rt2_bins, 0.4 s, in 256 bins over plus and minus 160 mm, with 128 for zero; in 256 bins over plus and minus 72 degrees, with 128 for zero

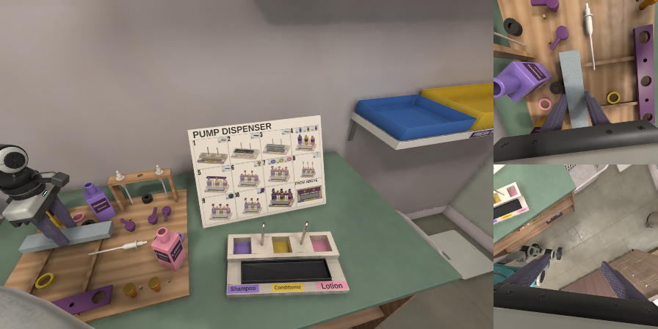R 297 -412 387, 0 0 -100, 0 -100 0, 128. L 242 648 61, 0 0 -100, -77 -64 0, 44. Base. Head 26 38. Camera 148 38 580, 71 34 -62, 44 -90 0

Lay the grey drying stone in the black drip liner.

0 128 128 128 128 128 128 0 141 92 189 128 128 126 197 128 128 128 128 128
